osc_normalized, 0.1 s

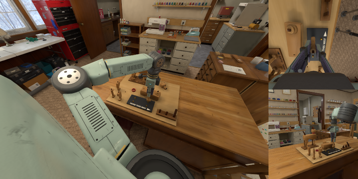R 630 191 127, -1 0 -100, -98 -19 1, 14. Base. Head 34 45. Camera 224 45 582, 59 39 -71, 56 -83 0

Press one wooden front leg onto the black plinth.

[0.001, -0.003, -0.028, -0.006, -0.004, -0.006, 1.00, 0.000, 0.000, 0.000, 0.000, 0.000]
